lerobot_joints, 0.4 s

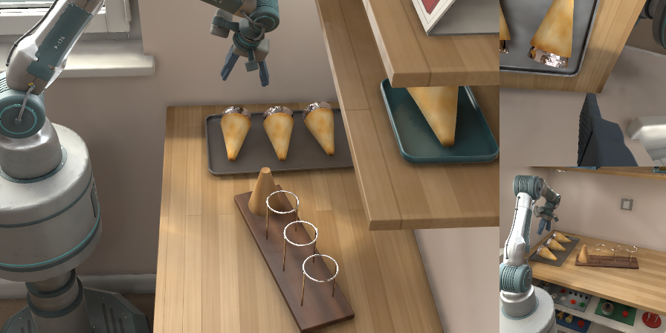R joints 3 32 88 21 78 -85, 561 60 212, -27 37 -89, -91 21 36, 90. Torso joints 204. Base. Camera 149 -1480 1291, 22 72 -66, 96 -29 0
{"j1.pos": 2.9, "j2.pos": 32.4, "j3.pos": 88.1, "j4.pos": 21.1, "j5.pos": 77.8, "j6.pos": -84.5, "grip.pos": 100, "t1.pos": 204.3, "forward.pos": 0.0, "left.pos": 0.0, "turn_left.pos": 0.0}

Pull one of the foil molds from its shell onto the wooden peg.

{"j1.pos": 2.9, "j2.pos": 32.2, "j3.pos": 87.9, "j4.pos": 21.1, "j5.pos": 78.2, "j6.pos": -84.3, "grip.pos": 100, "t1.pos": 160.5, "forward.pos": -0.1, "left.pos": 0.1, "turn_left.pos": 0.0}
